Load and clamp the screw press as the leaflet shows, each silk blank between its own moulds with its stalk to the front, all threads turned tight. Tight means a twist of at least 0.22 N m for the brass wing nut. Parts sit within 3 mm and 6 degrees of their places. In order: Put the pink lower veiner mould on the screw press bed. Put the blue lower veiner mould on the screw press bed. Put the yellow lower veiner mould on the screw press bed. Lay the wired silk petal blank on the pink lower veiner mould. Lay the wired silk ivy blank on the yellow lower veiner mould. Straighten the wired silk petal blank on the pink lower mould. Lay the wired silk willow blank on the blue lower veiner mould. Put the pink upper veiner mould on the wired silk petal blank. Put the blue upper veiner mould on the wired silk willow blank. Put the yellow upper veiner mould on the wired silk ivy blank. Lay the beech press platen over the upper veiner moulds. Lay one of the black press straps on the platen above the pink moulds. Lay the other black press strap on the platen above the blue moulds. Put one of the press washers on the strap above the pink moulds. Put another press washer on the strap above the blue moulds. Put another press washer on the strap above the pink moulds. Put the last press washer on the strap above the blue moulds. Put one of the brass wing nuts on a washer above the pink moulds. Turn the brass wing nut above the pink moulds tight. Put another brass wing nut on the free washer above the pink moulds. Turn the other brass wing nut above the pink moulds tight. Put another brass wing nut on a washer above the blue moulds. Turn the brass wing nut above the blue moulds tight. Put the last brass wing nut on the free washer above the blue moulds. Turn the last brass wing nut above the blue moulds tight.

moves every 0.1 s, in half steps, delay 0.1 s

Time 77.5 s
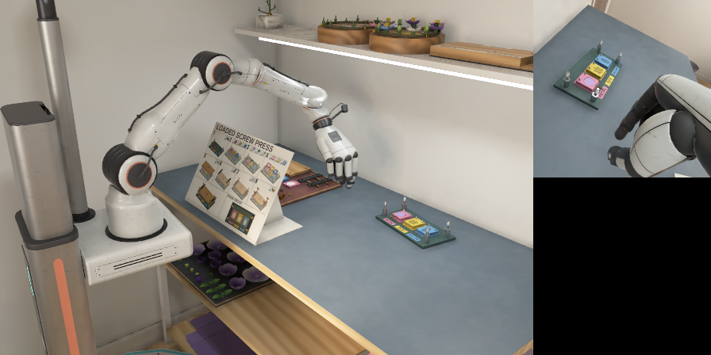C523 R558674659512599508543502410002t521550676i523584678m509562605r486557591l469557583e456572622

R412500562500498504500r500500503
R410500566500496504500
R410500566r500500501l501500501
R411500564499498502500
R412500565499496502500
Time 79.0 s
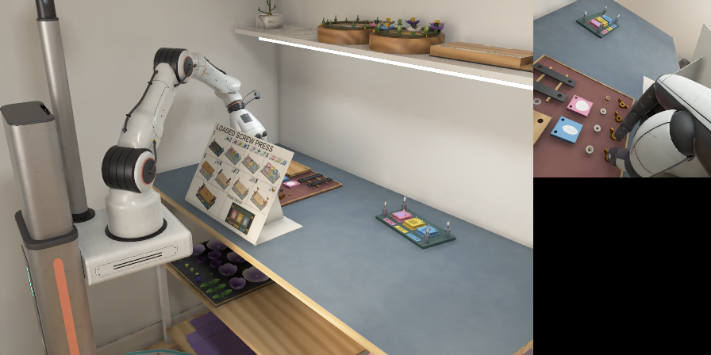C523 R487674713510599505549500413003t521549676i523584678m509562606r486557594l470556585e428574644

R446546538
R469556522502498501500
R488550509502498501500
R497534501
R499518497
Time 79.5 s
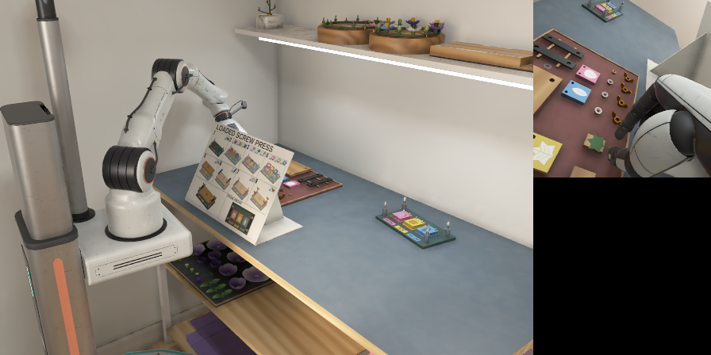C523 R476688721509599505550499414003t521549676i523584678m509562606r486557594l470556585e423583652

hold
hold
hold
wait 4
R502498497
hold
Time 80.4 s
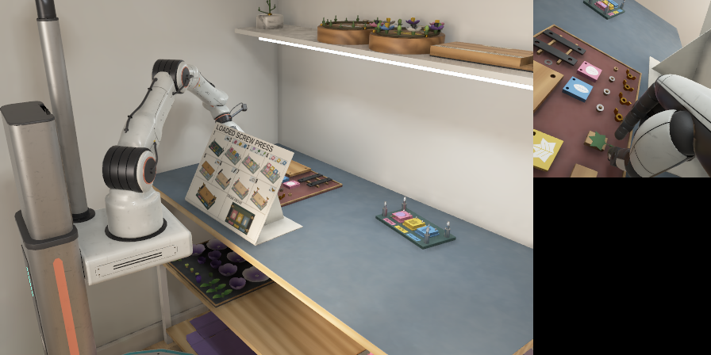C523 R476688721509599505551500414003t521549676i523584678m509562606r486557594l470556585e424583652

hold
hold
R497506494
R493514492500498500500
R495518493
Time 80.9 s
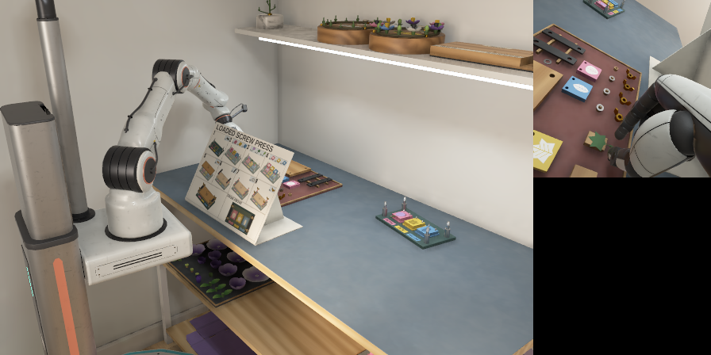C523 R476690720509599505551500414003t521549676i523584678m509562606r486557594l470556585e424583652

R497516494
R498512496
R499508497
hold
hold
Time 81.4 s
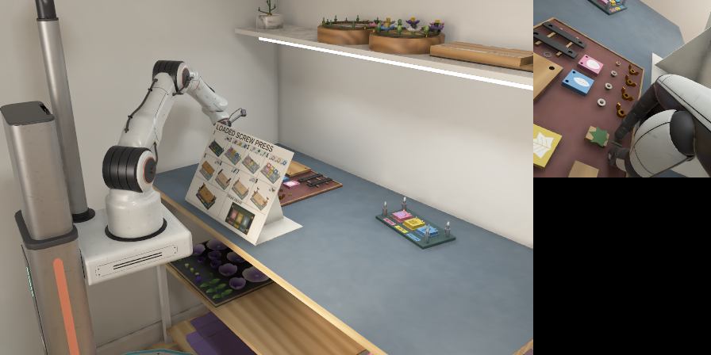C523 R476694719509599505551500414003t521549676i523584678m509562606r486557594l470556585e424584653

hold
R499500497t501504499i500496499m500500498r500500498l500500498
Rt500504500i500496500m500500499r500499500l500499500
Rm500500501r500500501
Rt500502501i500498501m500500501r500500501l501500501
Rt500503500i500496500
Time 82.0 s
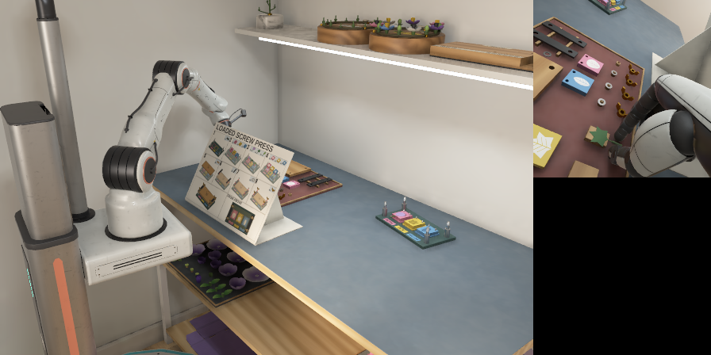C523 R476694719509599505551500414000t521552676i523581678m509562605r486557594l470555585e424584653

Rt500504500i500495500
Rt500505500i501494500
Rt500504500i501494500
Rt500501500i500497499
Rt500505498i501494497m500500498r500500498l500500499
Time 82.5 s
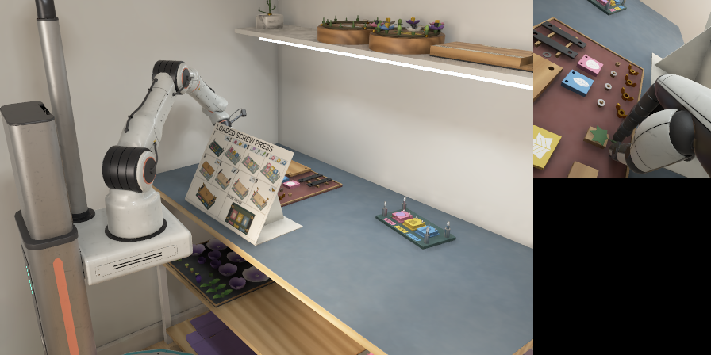C523 R476694719509599505551500414000t521555677i523577679m509562605r486557594l470555585e424584653

Rt501508497i502491496m500499495r500500496l500500496
Rt501510496i501492496r500500496l501500496
R498496499m500500495r500500496l501501496
R498490499m500500495r500500496l501501496
R499480497r500500496
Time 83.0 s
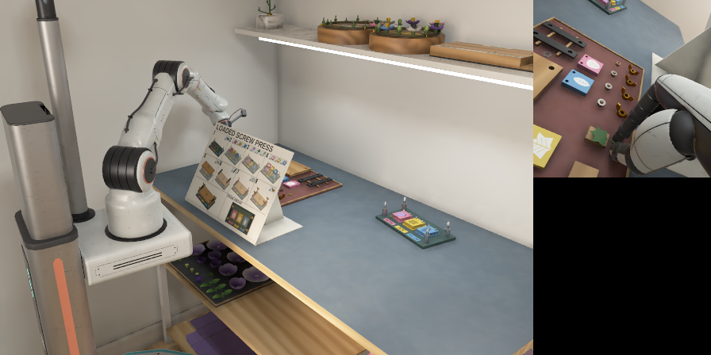C523 R476694719509599505551500414000t521556676i523576678m509561599r486557589l470556580e424584653

R499476497m500500496r500501496l500501497
R499482497m500500496r500501496l500501497
R501492498
Rt502509498m500500496r500501496l500501497
R499498497
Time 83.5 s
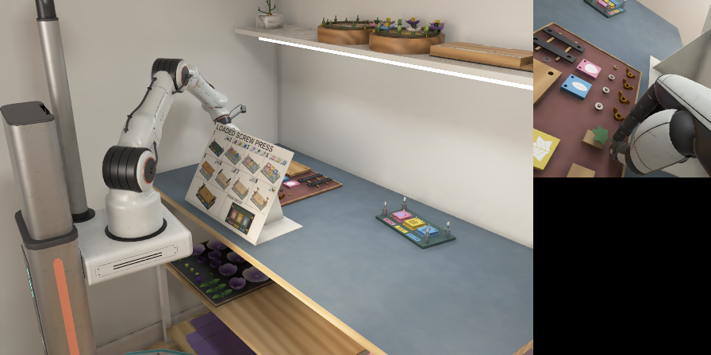C523 R476690719509599505551500414000t521556676i523576678m509561594r486558584l470558575e423582652

Rm500501497r499501497l500501498
hold
R499496497t501509497m500502498r499502499l500501499
R502480497
R508464491
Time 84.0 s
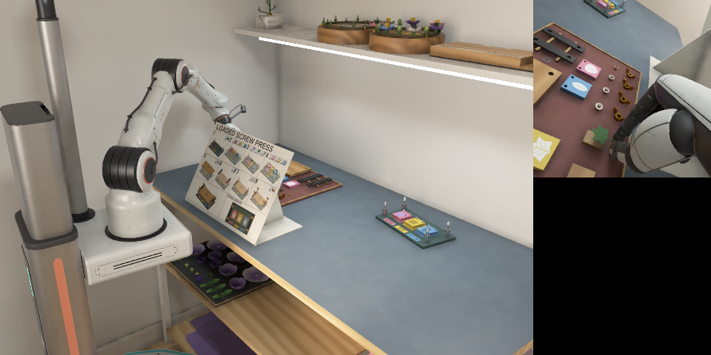C523 R476689719509599505551500414000t522556676i523576678m509563590r486559580l469559573e423582651

R527452476500502500500r500502499
R549452459
R567466444498502499500
R576480435
R582490432498504499500
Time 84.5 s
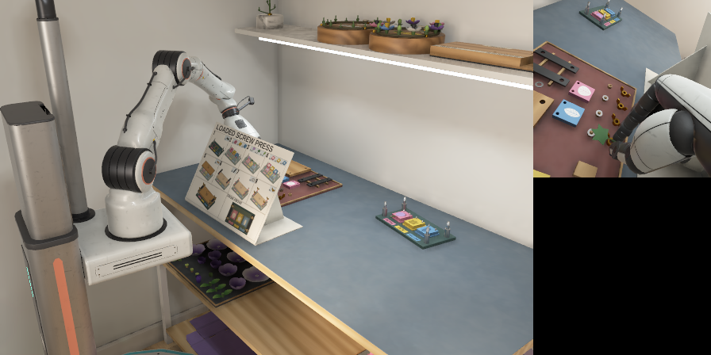C523 R486679711509599505550500414000t521556676i523576678m509564589r486561579l469560572e427575645

R582494432499504497500
R583494430499504497500
R581494431499504497500
R580494433499504497500
R581494431498504496500
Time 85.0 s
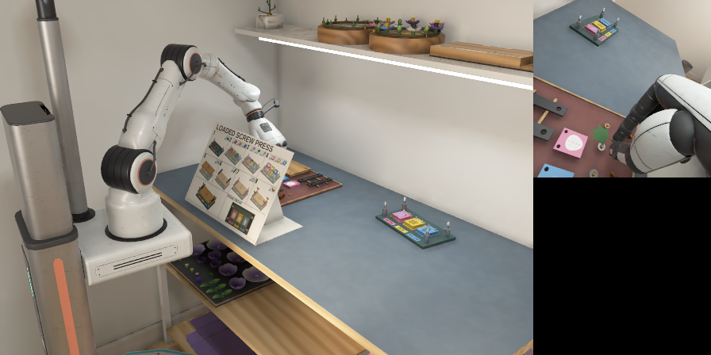C523 R511678691510599505548499412000t521556676i523576678m509564589r486561579l469560572e438569635

R582494429498504496500
R582494432499504497500
R581494434499504497500
R583494430499504497500
R583494430499504497500
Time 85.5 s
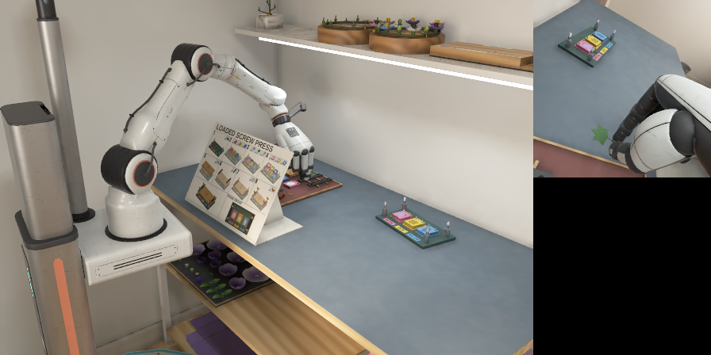C523 R534677672511599503544498410000t521556676i523576678m509564589r486561579l469560572e447569627

R581494431498504496500
R580494433498504496500
R580494433499504497500
R582494432500504496500
R581496434499504497500
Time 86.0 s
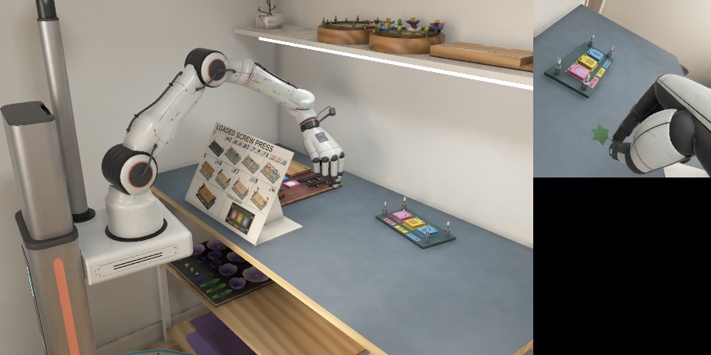C523 R555676655512599502541497409000t521556676i523576678m509564589r486561579l469560572e455572622

R581494434499504497500
R581494431498504496500
R580494433498504495500
R582494432
R582494432499502497500
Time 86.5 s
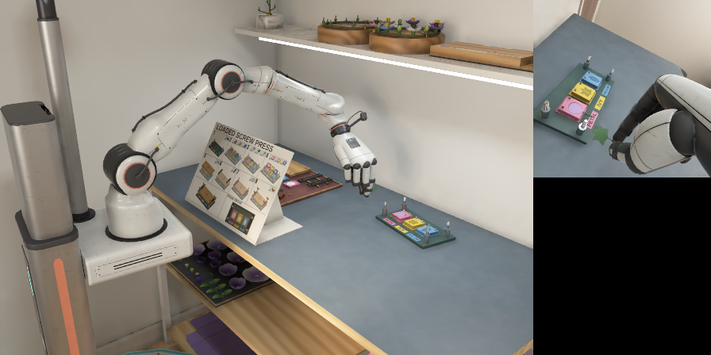C523 R578675637513599501538495408000t521556676i523576678m509564589r486561579l469560572e467579617

R582496432499504497500
R578506436
R570518441500502496500
R552536458
R531550474
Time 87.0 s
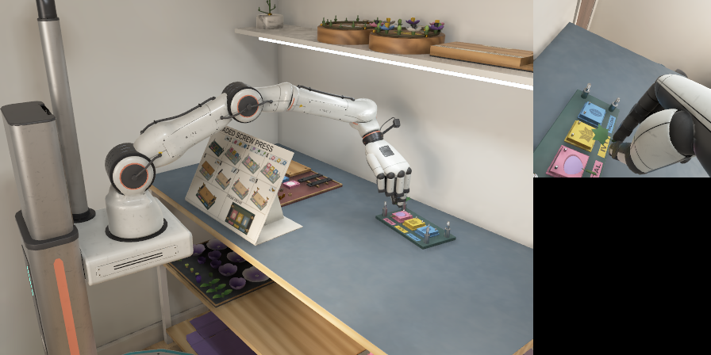C523 R601677617514599500535495407000t521556676i523576678m509564589r486561579l469560572e481599610

R512546491
R503532499
R499516502499502497500
R497506501
hold
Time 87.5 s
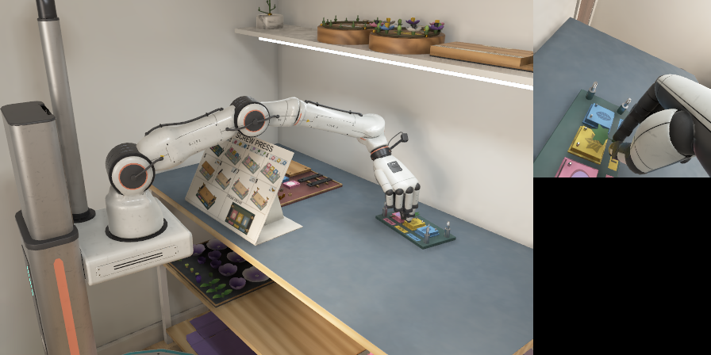C523 R604687615515599500534495406000t521556676i523576678m509564589r486561579l469560572e483604610

hold
hold
R497498501
R496498502
hold
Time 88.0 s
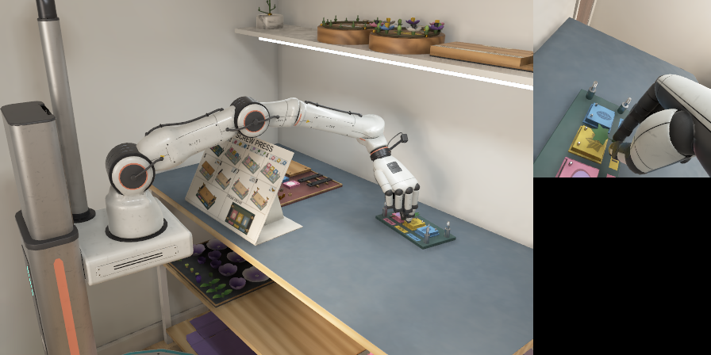C523 R604687616515599500534494406000t521556676i523576678m509564589r486561579l469560572e483604610

hold
hold
R497508501500494500500
R496516502500488500500
R496516502t502509497i501491497
R497512501
